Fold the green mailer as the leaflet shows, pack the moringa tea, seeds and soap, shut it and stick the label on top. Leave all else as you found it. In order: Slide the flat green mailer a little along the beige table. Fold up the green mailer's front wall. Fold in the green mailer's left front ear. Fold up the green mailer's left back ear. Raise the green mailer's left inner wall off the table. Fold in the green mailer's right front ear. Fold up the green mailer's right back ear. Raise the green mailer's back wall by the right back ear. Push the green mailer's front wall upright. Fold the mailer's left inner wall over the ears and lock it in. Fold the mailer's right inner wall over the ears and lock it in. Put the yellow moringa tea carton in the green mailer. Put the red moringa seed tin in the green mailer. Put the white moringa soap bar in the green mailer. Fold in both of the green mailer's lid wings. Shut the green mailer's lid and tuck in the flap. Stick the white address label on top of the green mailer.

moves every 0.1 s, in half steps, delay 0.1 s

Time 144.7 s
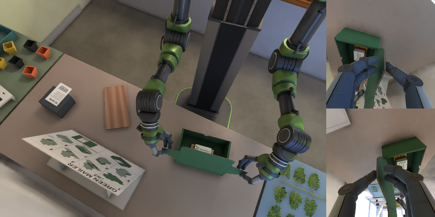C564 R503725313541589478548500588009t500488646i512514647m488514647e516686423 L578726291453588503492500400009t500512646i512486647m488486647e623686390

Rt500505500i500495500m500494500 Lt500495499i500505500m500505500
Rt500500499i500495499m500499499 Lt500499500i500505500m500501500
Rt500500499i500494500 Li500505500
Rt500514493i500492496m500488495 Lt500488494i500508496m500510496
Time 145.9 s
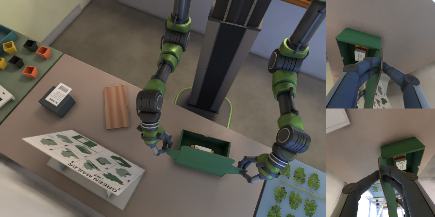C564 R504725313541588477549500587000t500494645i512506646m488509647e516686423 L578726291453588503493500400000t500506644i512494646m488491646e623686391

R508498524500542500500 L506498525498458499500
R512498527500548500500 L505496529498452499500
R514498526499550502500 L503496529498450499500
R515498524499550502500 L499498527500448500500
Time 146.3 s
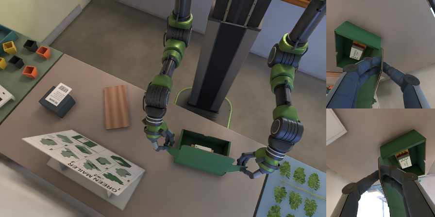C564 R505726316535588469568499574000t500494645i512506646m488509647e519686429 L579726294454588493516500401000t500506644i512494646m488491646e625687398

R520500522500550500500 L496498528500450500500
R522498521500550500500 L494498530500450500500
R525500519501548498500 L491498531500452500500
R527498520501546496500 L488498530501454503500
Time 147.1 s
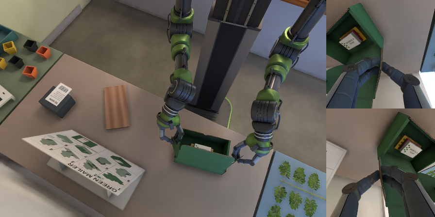C564 R512726322517588457596496529000t500494645i512507646m488508646e521687437 L576726303462588473564504423000t500506644i512493646m488491646e628687406

R530498504502534484500i500475486 L478498520511466512500
R530500504502534484500 L476498519510466514500t500472481i500524486
R530502506497532484500 L476500521505468515500
R532504507492530487500t500529481i500474484m500476487 L477502524500468517500
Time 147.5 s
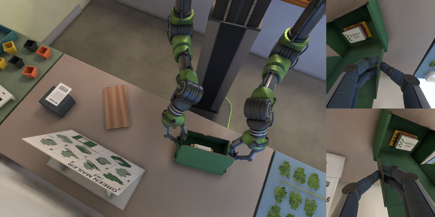C564 R516725322516587454599487509000t500494644i512508646m488507646e521687436 L573726305462587470578513438000t500505644i512492646m488492646e628687405

R531508513482530490500 L479508529491470518500
R534514518475528493500 L482512532483472517500
R532520524469526498500 L485518537474474519500t500473483i500527485m500522488
R529524527463520502500t500528482i500472483m500477487 L489522538468480518500
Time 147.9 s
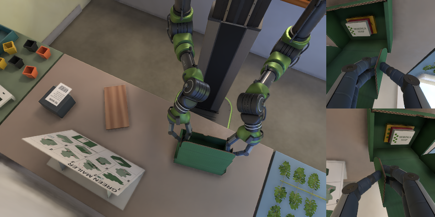C564 R520727324510581443598482492000t500495644i512509647m488507646e521687439 L570727309460581458586517452000t500505643i512491646m488493646e630687408

R523530531458510506500 L498528537460490518500
R516532533456500510500 L504532535457500514500
R511532529462492512500 L508532530461508509500
R506528525470488513500i500471482 L508528524468512508500
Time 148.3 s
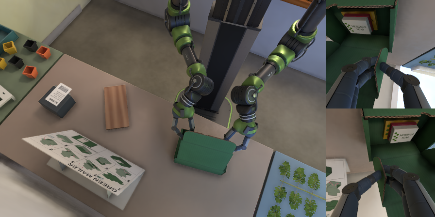C564 R523731329503566425598484489000t500495644i512509647m488507646e517686450 L570731314457566438588515455000t500505643i512491646m488493646e639685416

R502524520475486512500 L510524519473514505500
R500522517479486512500 L509522516476514502500i500529484
R502516513485488507500 L506516513483512500500
L501510509
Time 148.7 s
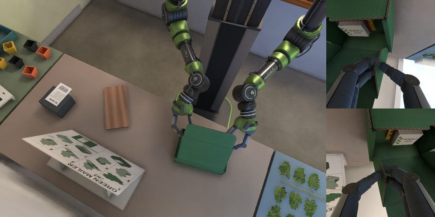C564 R523735331503555417600491498000t500495644i512509647m488507646e514684458 L572735317452555432585509447000t500505643i512491646m488493646e646683421

hold
R504502501499498502500
hold
Rt500528483i500470481m500478488
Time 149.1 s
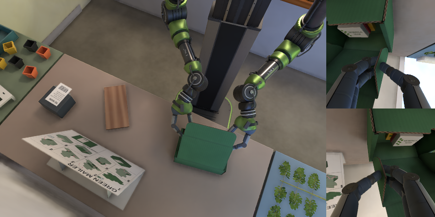C564 R523735332504553415600492500000t500495644i512509647m488507646e514684460 L572735317450553431584508446000t500505643i512491647m488493646e647682422

hold
Rt500515493i500484492m500488495
R503500499t500500499i500499500m500499500 Lt500474484i500529483
Rt500499500i500501500m500501500
Rt500498500i500502500m500503500
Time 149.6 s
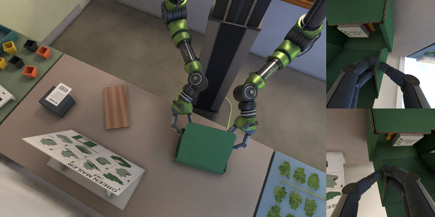C564 R523735332504553415600492500000t500494645i512510647m488507647e514684459 L572735317450553431584508446000t500505643i512491646m488493646e647682422

Rt500498499i500503499m500504499
Rt500492500i500507499m500508500 L499502502500500500500
Rt500482500i500514500m500515500
Rt500480500i500511500
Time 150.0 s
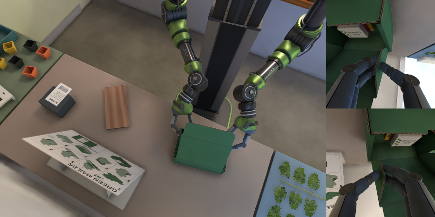C564 R523735332504553416600492500007t500488645i512514647m488511646e514684459 L572735317450553431583508445000t500505643i512491646m488492646e647682422

Rt500483500m500509500
Rt500495500
Rt500503501
hold
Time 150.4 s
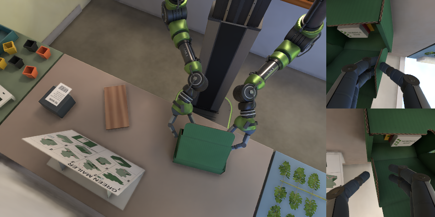C564 R523735332504553416600492500039t500468645i512525647m488524647e514684459 L572735317450553431583508445000t500505643i512491646m488492646e647682421

R499488521t500504500
R497466556t500502500 Lt500475485i500529483m500523487
R503452569498506493500
R517448555496514482500
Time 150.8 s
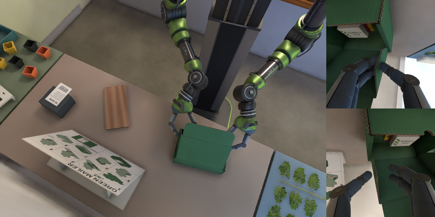C564 R523734335504553416600492500034t500473645i512525647m488525647e513683462 L572735317450553431583508445000t500505643i512491646m488492646e647682421

R531452528495524471500
R538458511495528466500
R543460504496530465500
R543460504496530463500
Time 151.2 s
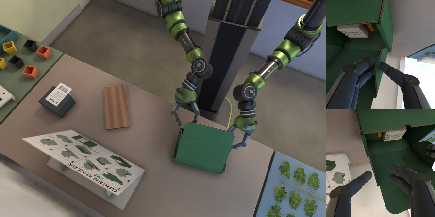C564 R526725342502551414597479490034t500474646i512525647m488525647e508681466 L572735318450553431583508445000t500505643i512491646m488492646e647683421

R543462504496530463500
R543462504496530463500
R544462501494530462500
R544462496494528462500
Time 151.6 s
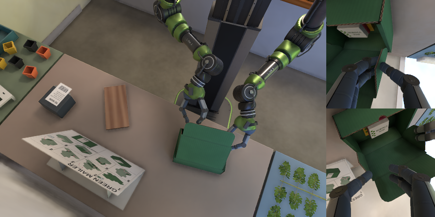C564 R533719342497549413587458474034t500474646i512525647m488525647e506682461 L572735317450553431583508445000t500505643i512491646m488492646e647682421

R546462491494528464500
R544464488496530465500 Lt500475486i500529482
R546466484496530463500
R544466484496530463500
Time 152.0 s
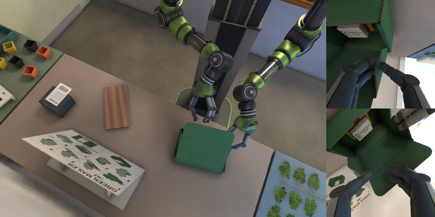C564 R541713341492547412571440462034t500474646i512525647m488525647e508684454 L572735317450553431583508445000t500505644i512491646m488492646e647683421

R545468482496530463500
R545466482496530465500
R545466482494530462500
R545466482494530462500
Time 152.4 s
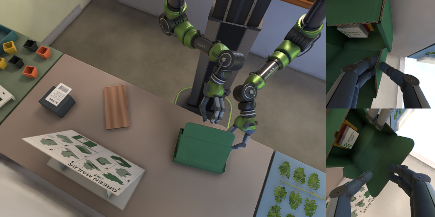C564 R548707338487547413549426453034t500474646i512525647m488525647e513686446 L572735317450553431583508445000t500505644i512491646m488492646e647682421

R543468479494530462500
R545470475496530465500
R540474470496530465500
R537480462494528462500
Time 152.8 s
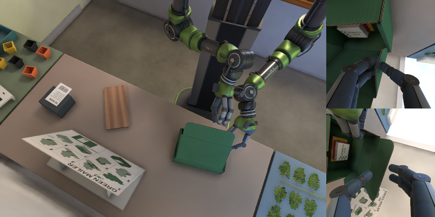C564 R555702335481547414523417449034t500474646i512525647m488525647e519687439 L572735317450553431583508445000t500505644i512491646m488492646e647682421

R528492457494528462500
R517508457494530462500
R507516467496524469500
R503512480498516480500
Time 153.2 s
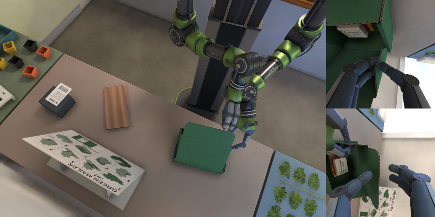C564 R560700328477549416496413450034t500474646i512525647m488525647e524687431 L572735317450553431583508445000t500505644i512491646m488492646e647682421

Lt500476486i500530481m500524486
hold
hold
hold
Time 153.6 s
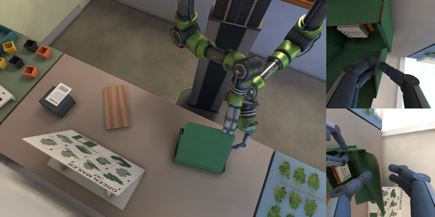C564 R561702325475551417485414452034t500474646i512525647m488525647e525686430 L572735317450553431583508445000t500505644i512491646m488492646e647682421

R494508500t500505500i500495500m500495500
R489516496
R485524495t500505500i500495500m500495500
R487522495t500505500i500495500m500495500
R491516497t500505500i500495500m500495500
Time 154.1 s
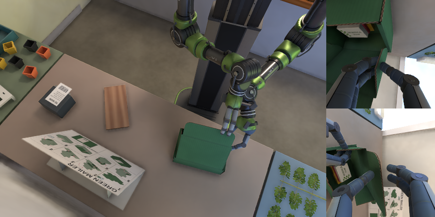C564 R560704324475551417485414452025t500479646i512520647m488520647e525687430 L572735317450553431583508445000t500505644i512491646m488492646e647683421

Rt500505500i500495500m500495500
Rt500505500i500495500m500495500
Rt500505500i500495500m500495500
R499500502t500505500i500495500m500495500
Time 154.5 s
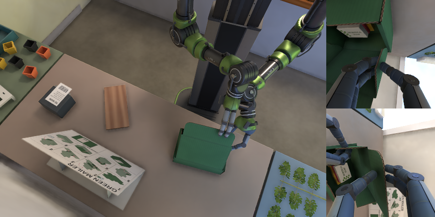C564 R558706324476551417485414452013t500485646i512515647m488515647e524687431 L572735317450553431583508445000t500505644i512491646m488492646e647682421

Rt500505500i500495500m500495500
Rt500505500i500495500m500495500
Rt500501500i500495500m500494500
Rt500502499i500499499m500498499
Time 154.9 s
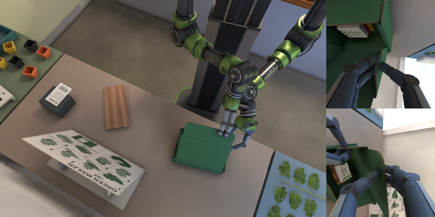C564 R558706324476551417485414452003t500490646i512509647m488509647e524687431 L572735317450553431583508445000t500505644i512491646m488492646e647682421

Rt500514493i500490495m500490495
Rt500525485i500482490m500481490
Rt500531479i500476486m500475486
Rt500529481 Lt500488494i500517492m500513494
Rt500528482i500476487m500476486 Lt500499500i500500501m500501500
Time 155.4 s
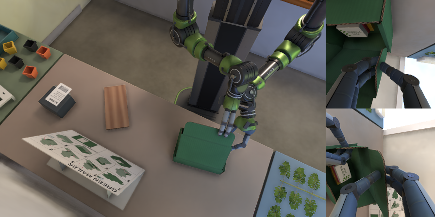C564 R558707324476551417485414451000t500493644i512508646m488507646e524687431 L572735317450553431583508445000t500505644i512492646m488492646e647683421

Lt500501500i500499500m500499500
Lt500502500i500497500m500498500
Lt500503499i500497499m500497499
Lt500509500i500492499m500492499
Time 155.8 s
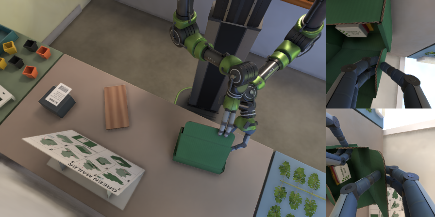C564 R558706324475551417485414451000t500493644i512508646m488507646e524687431 L572735317450553431583508445001t500508644i512489647m488490647e647682422

Lt500521501i500485500m500485500
Lt500525501i500480500m500480500
Lt500517501
hold
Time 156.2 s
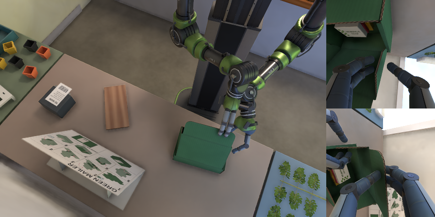C564 R558706324476551417485414451000t500493644i512508646m488507646e524687431 L572736317450553431583508445033t500526645i512476646m488476647e647683421

Li500497500m500496500
Rt500527483i500476486
hold
hold
L507486522
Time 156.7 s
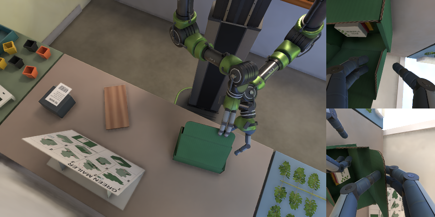C564 R558706324476551417485414451000t500493644i512508646m488507646e524687431 L572736317450553431583508445050t500534646i512467646m488467646e647683421

L521466556
L543458564508504503500
L564470541521508507500
L571488504532512511500
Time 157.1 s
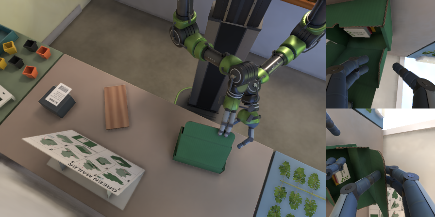C564 R558706324476551417485414451000t500493644i512507646m488507646e524687431 L576731325449554433583509445050t500534646i512467646m488467646e653680425

L558502467537516515500
L535508442536518517500
L507510426536518517500
L487512421539518516500
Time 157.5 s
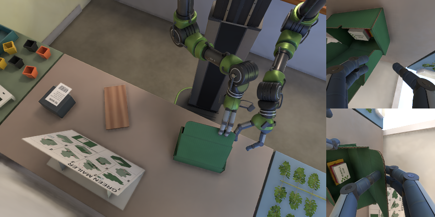C564 R559706324476551417485414452000t500493644i512507646m488507646e524687431 L585732320439562451576528442050t500534646i512467646m488467646e643679436

L475514419541520516500
Rt500526484m500475485 L471516420543520517500
L468518421543520517500
L468518421542520515500
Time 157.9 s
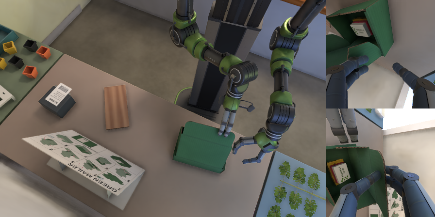C564 R558706324476551417485414451000t500493644i512507646m488507646e524687431 L581735307429565472566549444050t500534646i512467646m488467646e630685419

L468518421542520515500
L464518426542518515500
L454520437541518516500
L443520457541518516500
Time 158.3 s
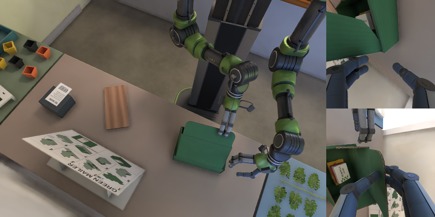C564 R558706324476551417485414451000t500493644i512507646m488507646e524687431 L575739294421562496555567451050t500534646i512467646m488467646e624686393

L433520481542518515500
L429518498542518515500
L426518512542518515500
R499504508493498502500 L431518520542518515500
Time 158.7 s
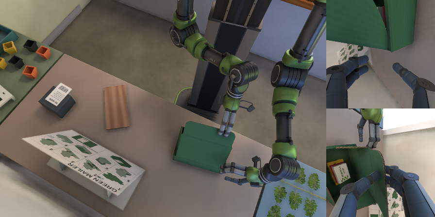C564 R558706324476551417485414451000t500493644i512507646m488507646e524687431 L564742291417552519543583464050t500534646i512467646m488467646e620681372

R502514518483496505500 L439518534542518515500
R505526527474496508500 L457516538536516513500
R506534530467496510500 L476508532523510508500
R505536527465498509500
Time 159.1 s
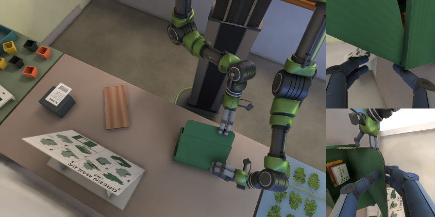C564 R559709326475542413489409459000t500493644i512507646m488507646e522687435 L555745296416539537533592480050t500534646i512467646m488467646e615674357

R506538525463498510500
R505542521463498508500
R504544514464498511500t500525485i500474485 L499502508
R500544506465500509500t500523487m500473485
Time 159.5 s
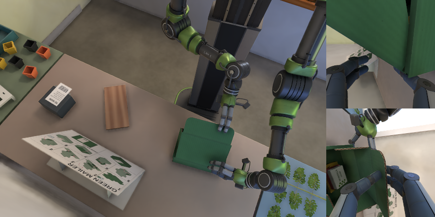C564 R560713330474522406494402479000t500495642i512509646m488508646e516686442 L554745297416537539532593481052t500536646i512467646m488467646e614673355

R499548504465500509500 Lt500498499
R498548499465500509500t500524484i500475487m500475487 Lt500497499
R499546496465498509500
R498538493467498510500 Lt500497500
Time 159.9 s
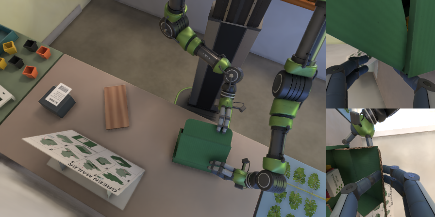C564 R560720331473501404500400499000t500495643i512508646m488508646e514686443 L554745297416537539532593481051t500535645i512467646m488467646e614673355

R499534491471498509500
R497532490476500507500t500526482i500476488
R498530489483500505500
R498528489489500502500 L502502507497500501500
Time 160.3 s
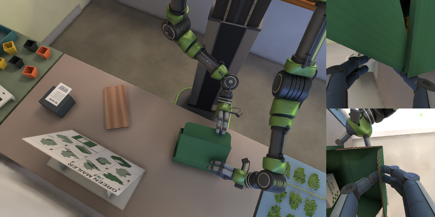C564 R560725329474483405505401516000t500494643i512508646m488508646e516687441 L554745297416537539532593481050t500535645i512467646m488467646e614673355

R498524489 L502502507486500504500
R497520490 L501500509481500506500
Rt500529481i500477489m500476488 L501500509483498505500
Lt500498500
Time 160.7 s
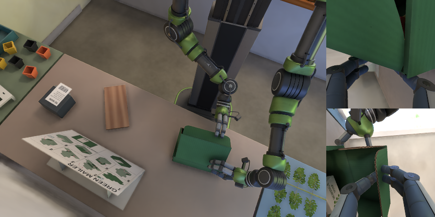C564 R559728328474478406506402521000t500493644i512508646m488509646e518687439 L554745297415538537530592475049t500534645i512467646m488467646e615675358

Lt500498501
Rt500529479 L501500504500500500500
hold
R499506497t500525484i500482491m500481491 L499500504
R499512502515504495500t500510495i500493497m500492497 L494502504500504500500
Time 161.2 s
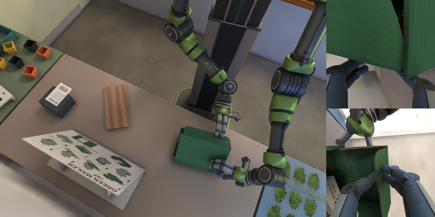C564 R559728327474478406506402521000t500493644i512508646m488509646e519687438 L554745297415538535529591472050t500534646i512467646m488467646e616676361

R502518505529508491500t500499500i500501500m500501500 L490502505497508501500
R502522507538508488500t500498500i500502500m500501500 L492502506495508502500t500499499
R504520506543504487500t500498499i500502500m500502500 L495500507493506502500
R502518507543502486500t500497499i500501499m500501499 L498500506493502502500
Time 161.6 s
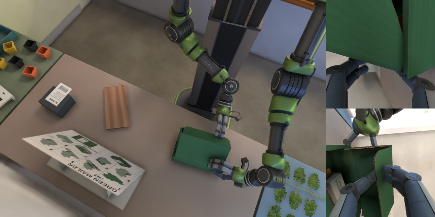C564 R559730328470489405503401510005t500490645i512512646m488513647e519687438 L553745298416538538528591470049t500533646i512467646m488467646e615676360

R502518507543500486500t500489499i500508499m500507499 L500500506493500502500
R502518507543500486500t500478499i500516498m500516498 L500500506493500502500
R502516505543500486500t500479499i500517498m500516498 L502500507493500502500t500501500
R502514505543500486500t500489500i500514499m500513498 L502500505493500502500t500501500
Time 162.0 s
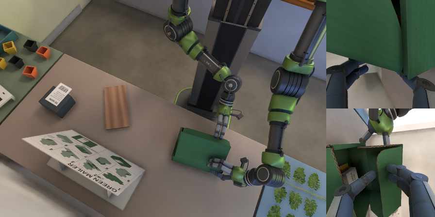C564 R560734329470514406496401487030t500478645i512524646m488525647e518687439 L553745298415539537526590466049t500533645i512467646m488467646e615677361

R504512506543500486500t500499501i500509500m500507499 L502502505491500501500
R504510506543500486500i500504500 L504502508491500501500
R504508508543500486500i500500501m500498501 L504502508493500502500
R503506510543500486500i500497501m500495501 L502502507493500502500
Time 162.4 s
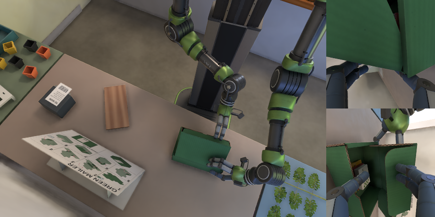C564 R560737330471538412488408464055t500468645i512539645m488540645e519687438 L553745298415539535525589463050t500534645i512466646m488467646e616678364

R504506512541498485500i500495501m500494501 L502502507490500503500
R507516517531498490500i500494501m500492501 L503504510479500505500i500501501
R507532522i500495501m500493501 L505506515467500510500i500502501
R508544524i500496500m500494501 L504508518460500511500
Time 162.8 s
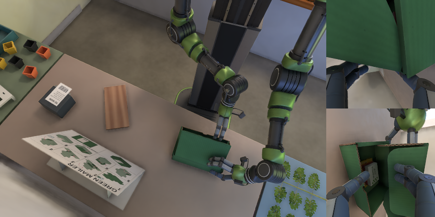C564 R561738332476558423482419444050t500468646i512535646m488535646e521687436 L553745298414539533524588458051t500534645i512465647m488467646e617679366

R507550524i500497500m500496500 L506506519457500513500i500504500
R504552518 L504508518460500511500i500505499
R502552513501500498500m500499500 L505508517462500512500i500506499
R502540507 L504508512472500507500i500506499
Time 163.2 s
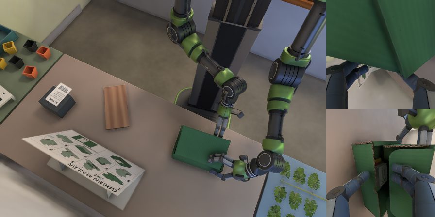C564 R562746336476561424482421442044t500468646i512530646m488529646e521687436 L554746300411539525518578440052t500534645i512464647m488467646e620683377

Rm500501501 L504506508i500507499
Rm500502501 L502504505491500501500
Ri500502501m500503501 Li500508499
Ri500503501m500504501
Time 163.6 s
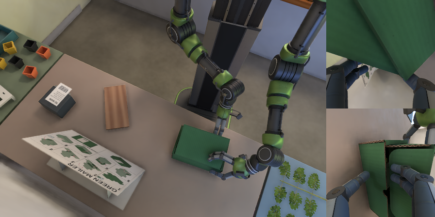C564 R563751337476561425481421442043t500468646i512529646m488528646e521687436 L554747301410539520515571432051t500534645i512464647m488467646e621684381

Rm500504500 Li500508499
Rt500498500i500506500m500508500 L502504505496500501500i500509499
Ri500507500m500508500 L502506507489500500500
R500496506t500498500i500507500m500508500 L503508510480500503500
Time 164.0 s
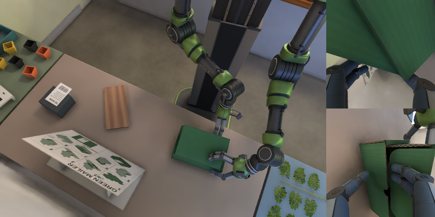C564 R563752337476561425481421441046t500468646i512531647m488530646e521687436 L554746301409538519515571431051t500534645i512465647m488467646e621684382

R505492521i500506500m500508500 L504512514470500506500i500510498
R492484535 L503516516463502510500
R456468548497502501500m500506501 L505516517458502511500i500511498
R417456556495504502500 L505518517458500511500
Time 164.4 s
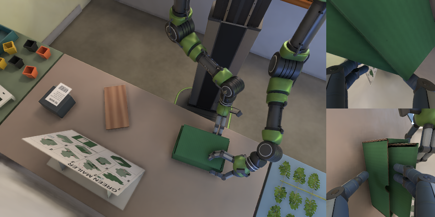C564 R562750341476562425481421441051t500466646i512535646m488534646e520687438 L554747302408535514511560421051t500534645i512465647m488467646e622685386

R391448557492506504500 L505518515461500509500i500511498
R380450553492506504500i500499500m500501500 L503514510466498507500
R374454545492506504500i500497500m500496500 L502508505477498505500i500506499
R370462531492504504500i500496500m500495500 L502502501
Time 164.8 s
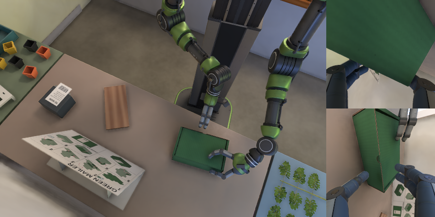C564 R545743349474559423481419445054t500466646i512536647m488538647e510685452 L554748303406532507508544410049t500534645i512469646m488467646e623686390

R366474512492504504500 L498488493i500507500
R365484497492506504500 L496468486i500506500
R364492484492506506500 L494440481
R364496478492506506500 L503430484503498497500i500497500
